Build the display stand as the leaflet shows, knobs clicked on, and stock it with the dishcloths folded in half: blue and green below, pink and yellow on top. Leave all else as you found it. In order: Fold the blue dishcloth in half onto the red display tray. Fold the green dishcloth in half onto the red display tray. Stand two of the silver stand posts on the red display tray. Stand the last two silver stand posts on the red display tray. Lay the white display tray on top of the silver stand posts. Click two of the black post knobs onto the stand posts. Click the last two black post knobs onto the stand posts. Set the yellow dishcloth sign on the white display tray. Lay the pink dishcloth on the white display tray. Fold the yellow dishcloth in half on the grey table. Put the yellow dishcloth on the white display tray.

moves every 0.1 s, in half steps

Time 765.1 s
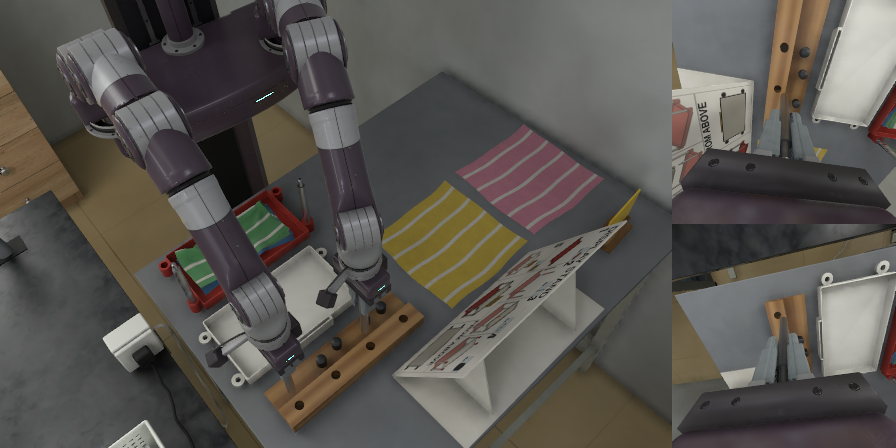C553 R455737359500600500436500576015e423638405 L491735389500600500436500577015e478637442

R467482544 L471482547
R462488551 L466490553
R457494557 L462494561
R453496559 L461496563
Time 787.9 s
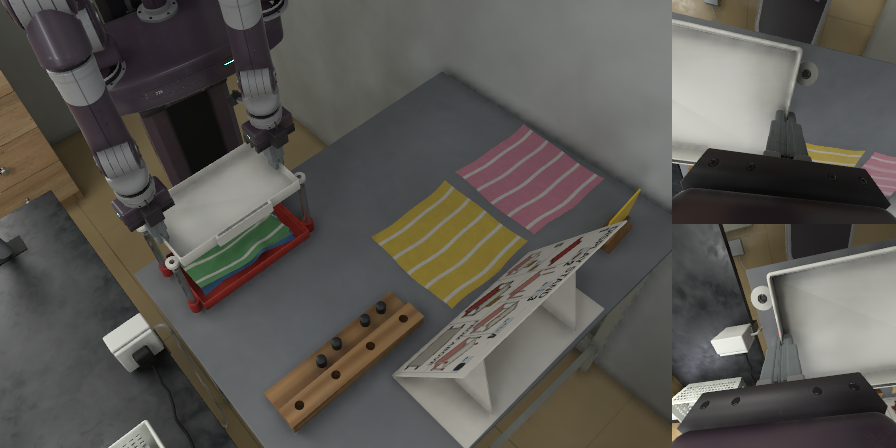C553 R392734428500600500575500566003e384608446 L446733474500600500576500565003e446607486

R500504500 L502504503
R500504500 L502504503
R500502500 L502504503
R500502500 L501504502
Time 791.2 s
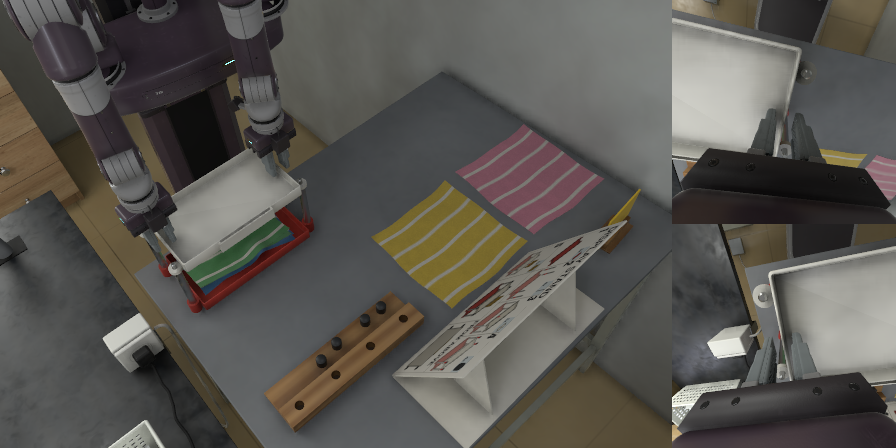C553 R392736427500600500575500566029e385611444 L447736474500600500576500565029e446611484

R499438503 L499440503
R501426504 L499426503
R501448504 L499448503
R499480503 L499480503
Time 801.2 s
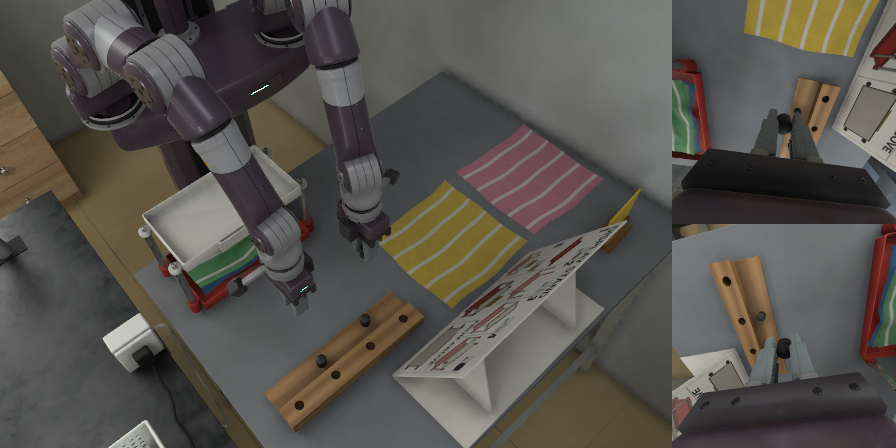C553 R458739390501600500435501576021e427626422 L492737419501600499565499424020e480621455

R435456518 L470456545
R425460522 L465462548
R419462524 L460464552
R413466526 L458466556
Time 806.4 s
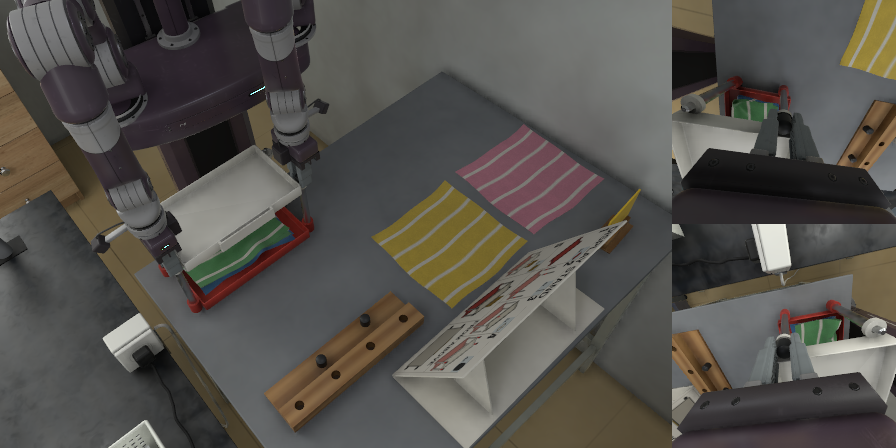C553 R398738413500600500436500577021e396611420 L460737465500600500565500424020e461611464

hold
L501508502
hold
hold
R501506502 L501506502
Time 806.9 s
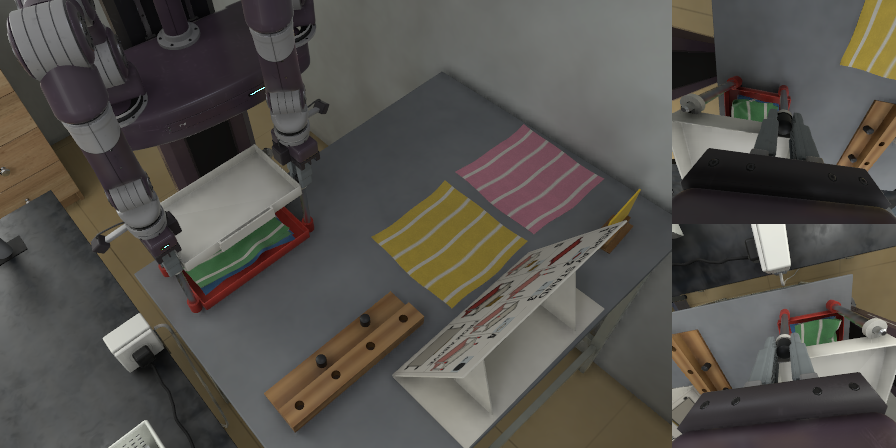C553 R398738413500600500436500577021e396611419 L460737465500600499565500424020e461611464

R501504502 L501502502
R501500502 L501500502
R499498503 L501498502
R499494503 L499494503
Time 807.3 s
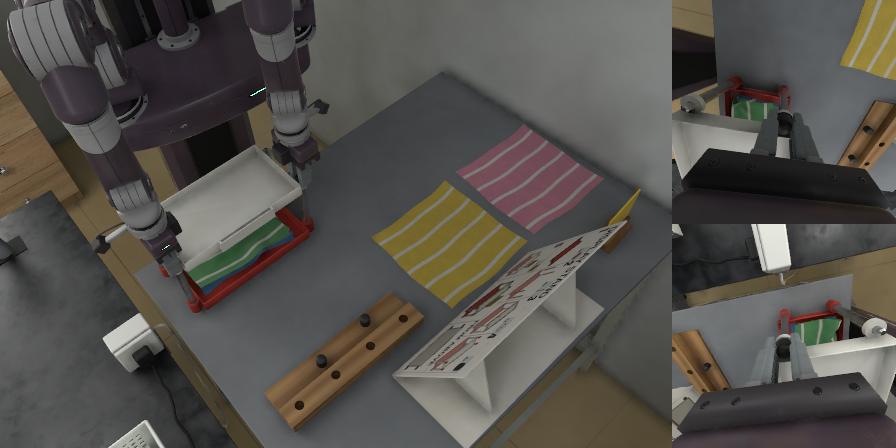C553 R398738413500600500436500576021e396610420 L460737465500600500565500424020e461610464

R499492503 L499492503
hold
hold
hold
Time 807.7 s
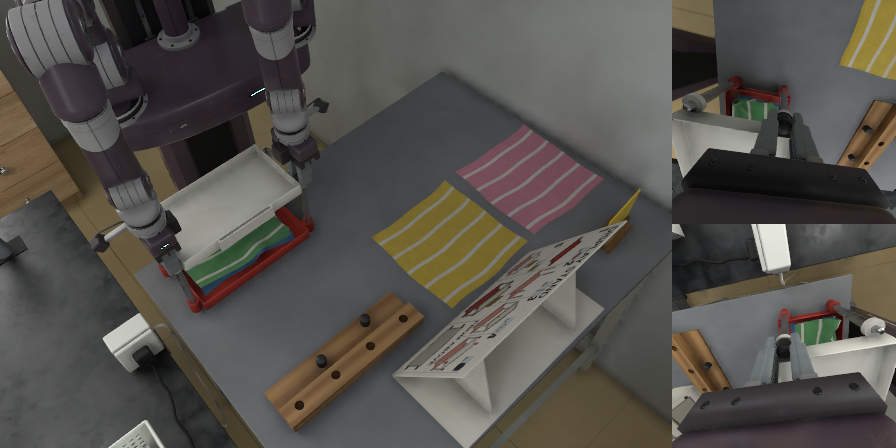C553 R398737413500600500436500577021e396610420 L460736465500600500565500424020e461610465

hold
R501500502 L501500502
R499502503 L499502503
R499502503 L499504503
R499502503498500501504e505502489 L499502503500500500504e500504500
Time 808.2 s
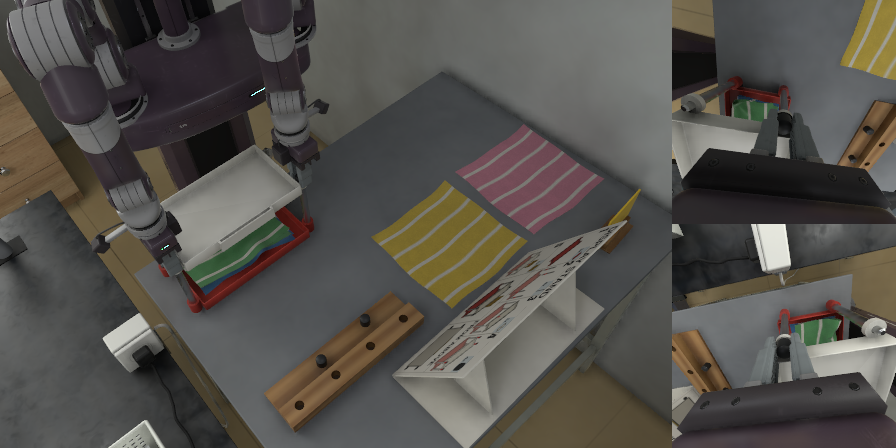C553 R398738413500600500436500577021e396610420 L460737465500600500565500424020e461610464

hold
R499500503500500500511 L501500502500500500512
R499498503 L501498502
R498494501 L499496503
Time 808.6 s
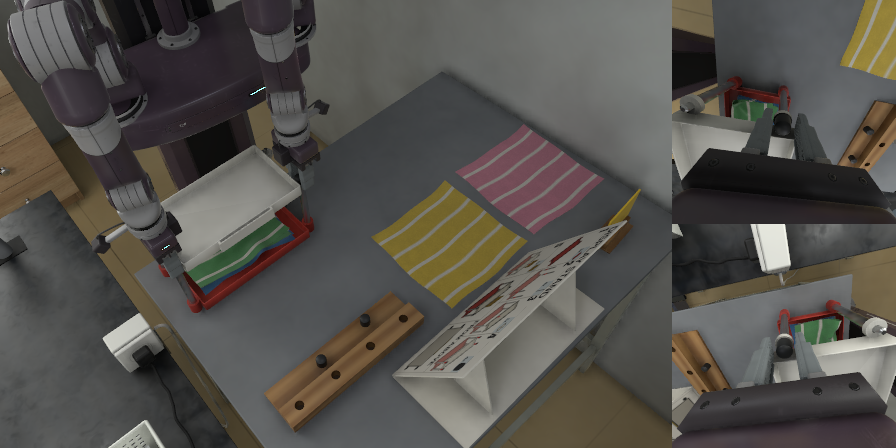C553 R398738413500600500436500577032e397610419 L460737465500600500565500424032e461610464

R498484501 L499486503
R499474503 L499474503
R499458503 L501456504
R498448501 L502448506
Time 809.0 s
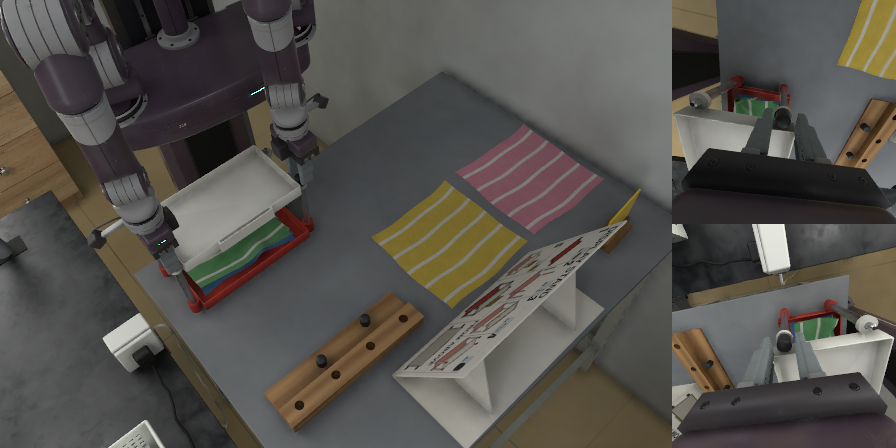C553 R398733413500600500436500577032e395605422 L460732465500600500565500424032e460605468

R497462502 L503464505
hold
L500498500
R502500499
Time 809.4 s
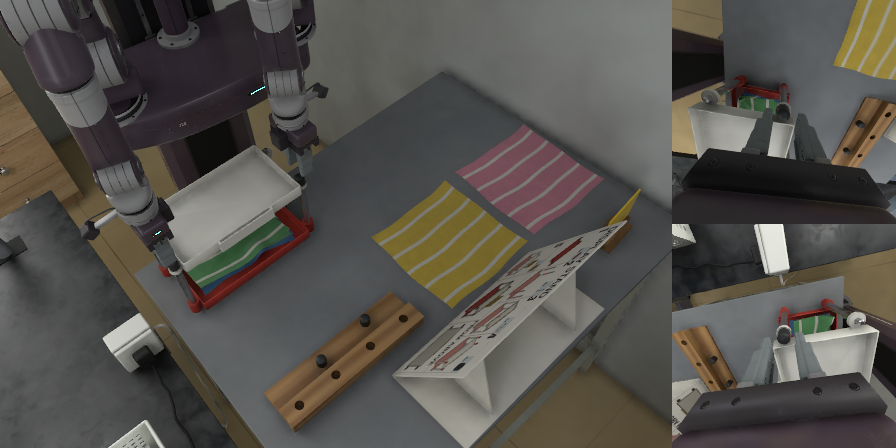C553 R398728413500600500436500577032e394601425 L461727466500600500565500424032e461601472

hold
hold
R529498482 L518500470
R558498460 L536500436
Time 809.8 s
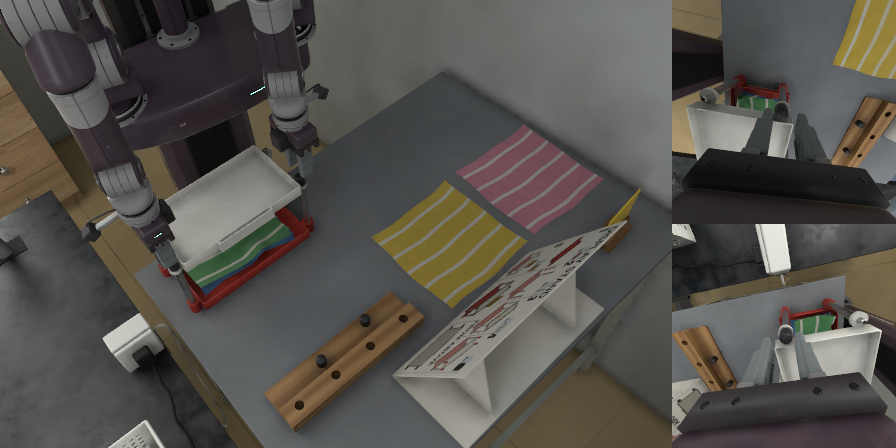C553 R400728411500600500436500577032e395602425 L462727463500600500565500424032e462601471

R572498450 L546500419
R574498452 L545498420
R571498455499498498500 L541498426
R569498459 L537500431
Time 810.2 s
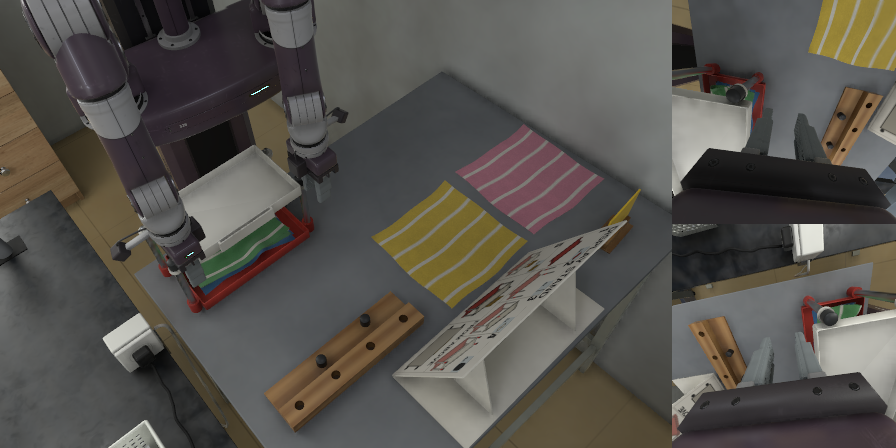C553 R415728400499600500435500576032e403605423 L471727446500600501565501424032e467604467

R571502463 L535502432
R574508463 L534508430
R579516463 L533516428
R581522463501500497497 L530524428497500499500
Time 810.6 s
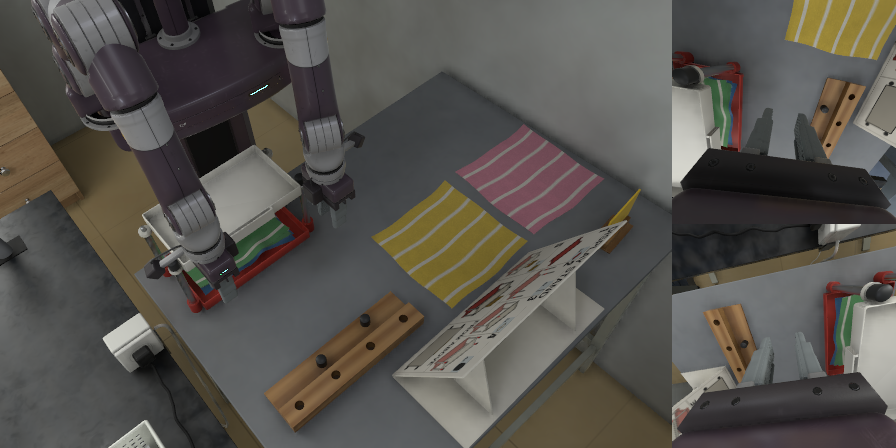C553 R431730392499600500435500576032e412611420 L478729431500600501565501424032e471610461

R581530466 L527530430
R579536470 L527534433
R576540472 L526540439
R569542474 L523544442
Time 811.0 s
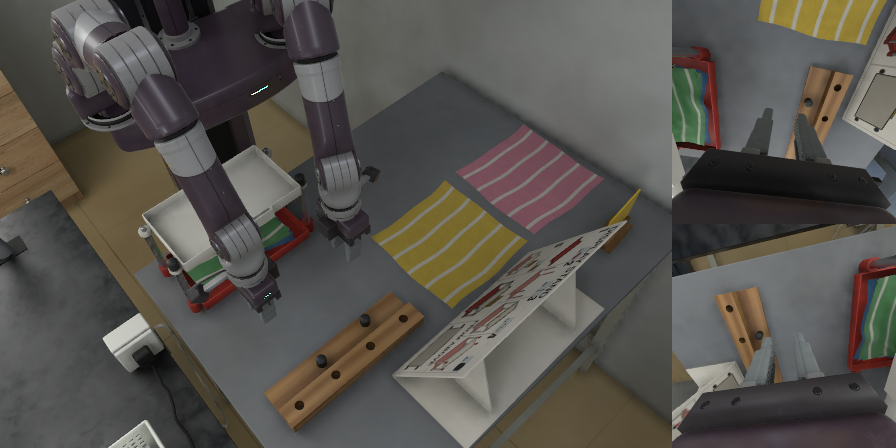C553 R447738385500600500435500576029e422623417 L484737416500600501564501424032e475622454

R563546478 L519544450
R555546481 L518544459
R546548485 L516548467
R540550487 L513552474
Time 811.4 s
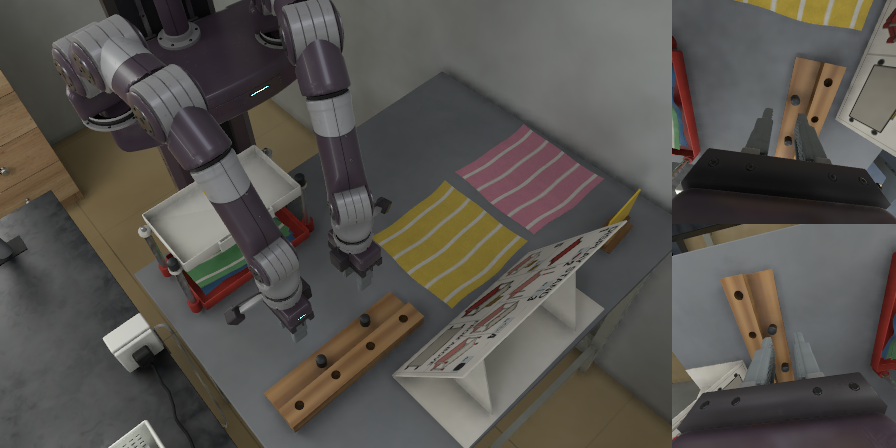C553 R459748380500600500435500576029e429637415 L489747406500600501565501424032e477635449

R534556489 L511556478
R530560491 L511560480
R527566493 L509566484
R521564495 L505564489
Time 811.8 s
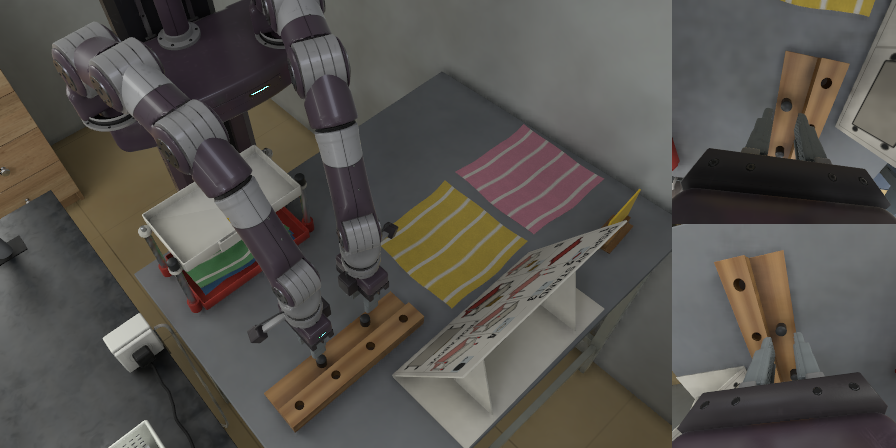C553 R466761378500600500435500576029e432653414 L491759402500600501565501424032e479650446

R509542499 L502542496
hold
hold
hold
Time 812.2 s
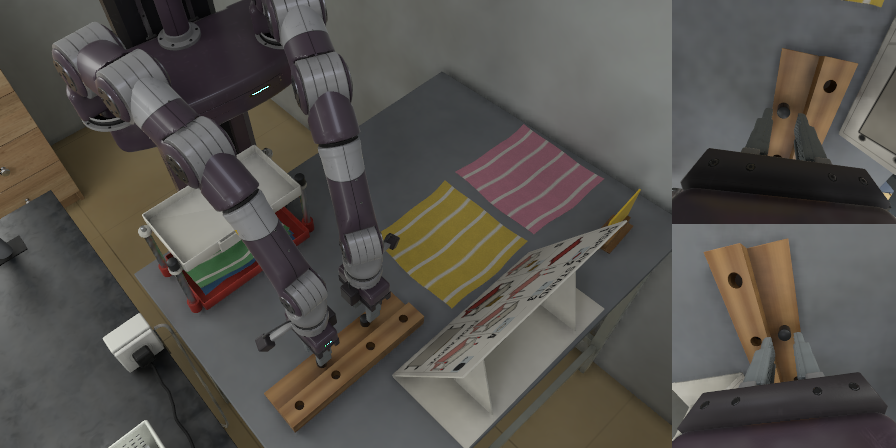C553 R467767378500600500435500576029e433659414 L492765401500600500565500424032e479656446

R498498501500500500500
hold
L500500500
hold
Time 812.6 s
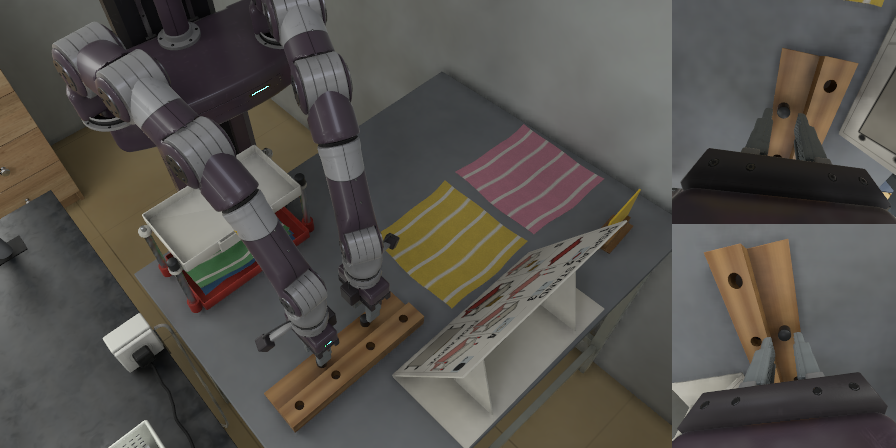C553 R467767378500600500435500576029e433659414 L492765401500600500565500424032e479656446

L498498501
R499498503
hold
hold
R498510501 L498508501
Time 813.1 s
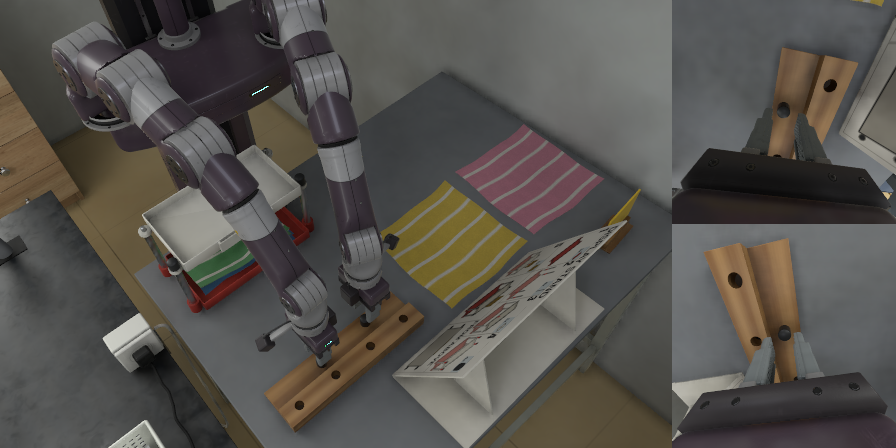C553 R467767378500600500435500576029e433659414 L492765400500600500565500424032e479656446

R497520502 L498518501
R497526502 L498524501
R498526501 L499524503
R498528501500502500500 L499526503500500500500
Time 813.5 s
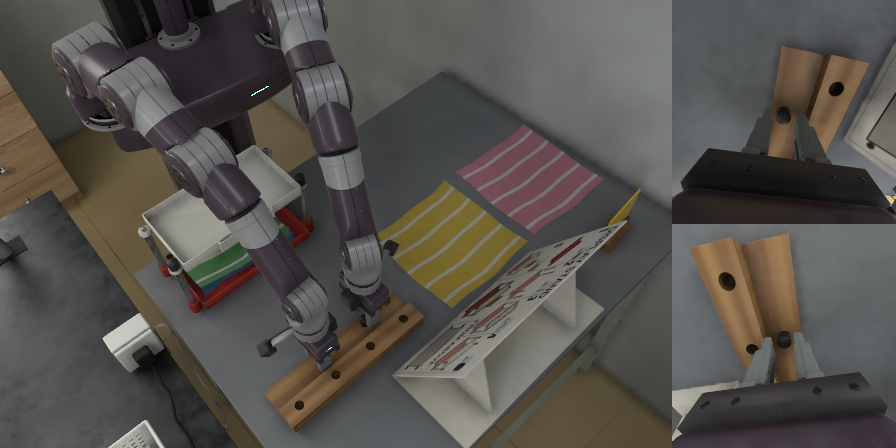C553 R467773378500600500435500576029e432665414 L492771400500600500565500424032e479661446

R498528501 L501528502
R500524500 L499526503
R499518503 L499518503
R499508503 L498510501
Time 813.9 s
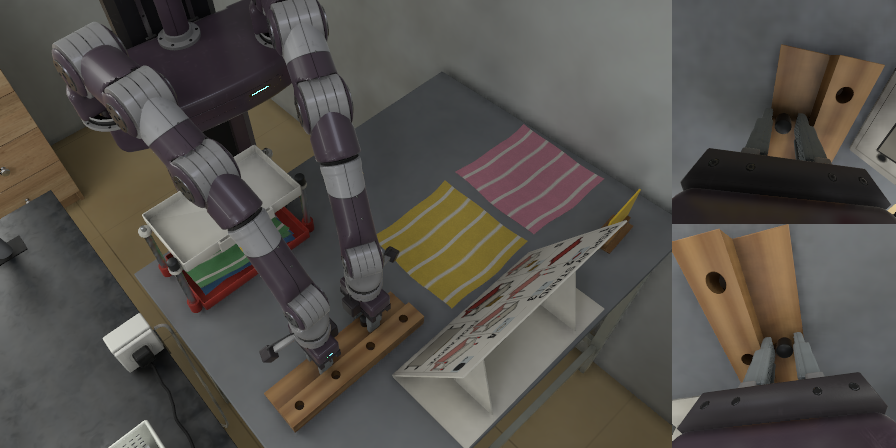C553 R467778378500600500436500577029e432672415 L492776400500600500565500424032e479668447

hold
R498498501
R497498502500500500495 L499496503500500500491
hold
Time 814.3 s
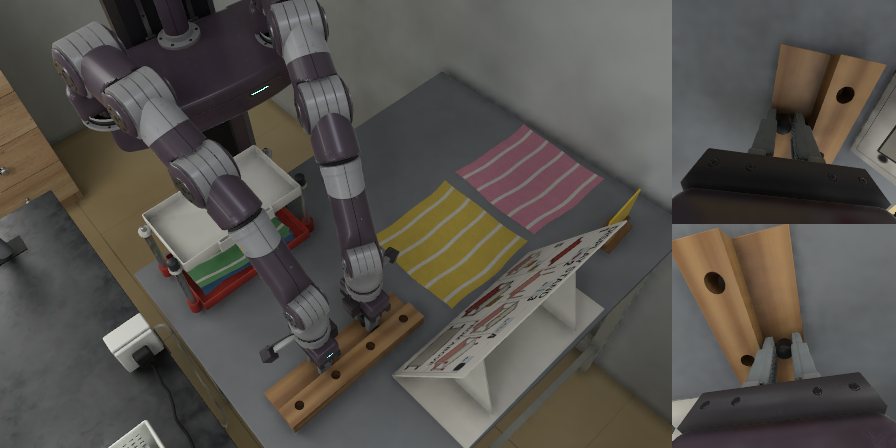C553 R467778378500600500436500577024e432672415 L492776400500600500565500424023e479668447

hold
hold
R499498503500500500476 L498498501500500500477
hold
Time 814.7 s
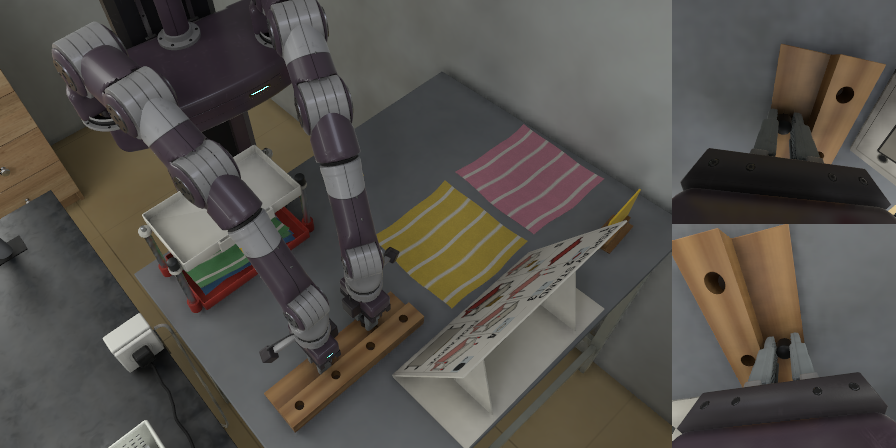C553 R467778378500600500436500577021e432673415 L492776400500600500565500424020e479668447

hold
hold
R498486501 L499486503
R498472501 L499474503
R498462504 L499464503
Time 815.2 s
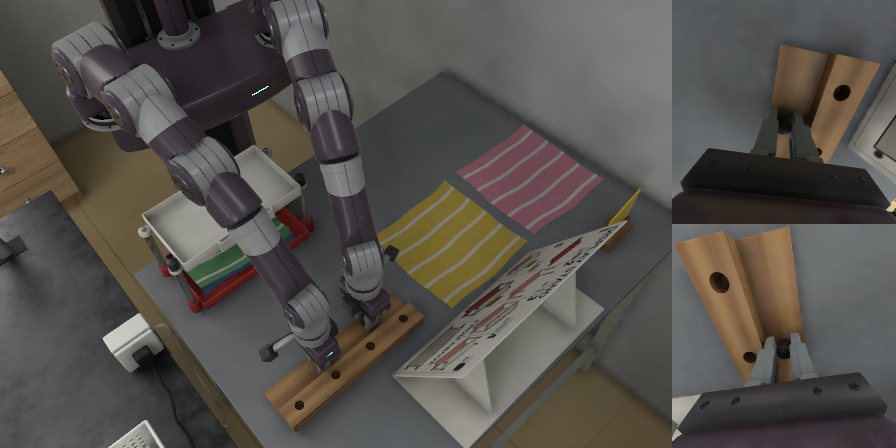C553 R467776378500600500436500577021e432669415 L492773400500600500565500424020e479665446

R495456506 L498458504
R492446506 L497444507
R484434509 L495434513
R475422510 L489422522
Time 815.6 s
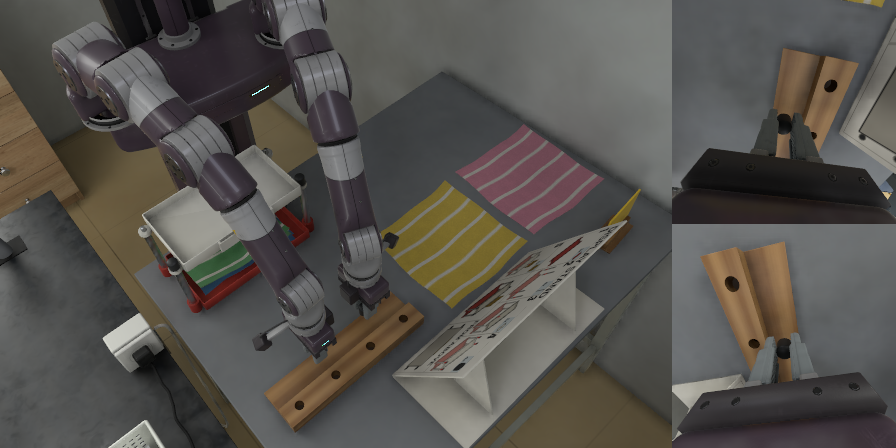C553 R466765378500600500436500577021e432656414 L491763401500600500565500424020e479653446

R466412511 L486412532
R459408514 L483408539
R454410517 L481410542
R450422520 L480420545
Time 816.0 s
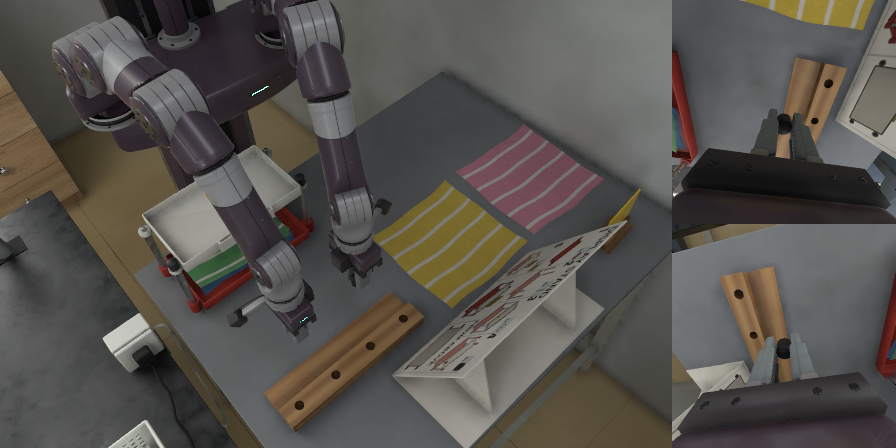C553 R458747381501600500436501577021e427635415 L488744408500600499565499424020e477632450

R450434520 L480434545
R447446522 L480448548
R444456524 L478456552
R437462529 L478462556
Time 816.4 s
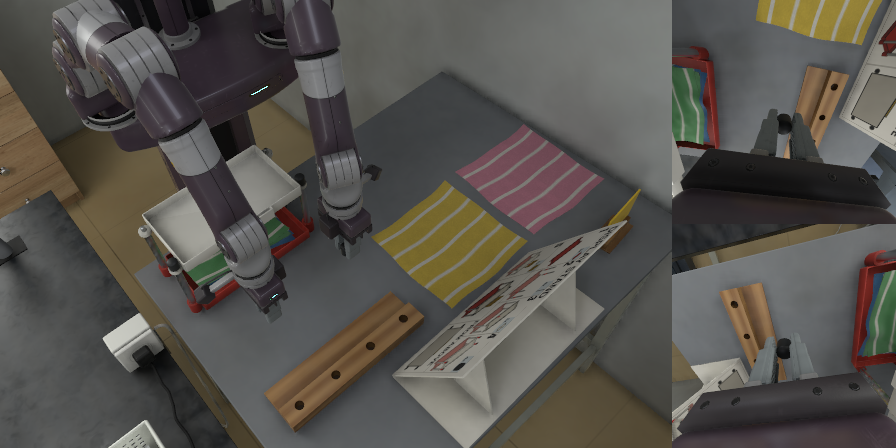C553 R447735385501600500436500577021e420620418 L484733418500600500565500424020e474618457

R432464532 L477464562
R426466537498500501500 L475468566
R424470541 L473470570
R420474543 L471474571
